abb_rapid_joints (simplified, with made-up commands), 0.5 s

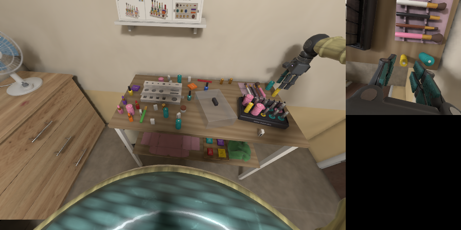R joints 114 48 50 65 -67 -78 -75, 890 -555 103, 1 0 -100, 99 -11 1, 46. Torso joints 518. Camera 126 12 582, 63 11 -77, 18 -98 0
MoveAbsJ [114.2,48.4,50.5,64.9,-66.6,-78.2,-74.8], v10, fine, tool0;
g_MoveTo 45.9;
Set_torso [518.2];

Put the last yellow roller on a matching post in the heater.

MoveAbsJ [113.4,48.3,50.0,65.1,-66.6,-76.9,-74.7], v30, fine, tool0;
g_MoveTo 38.9;
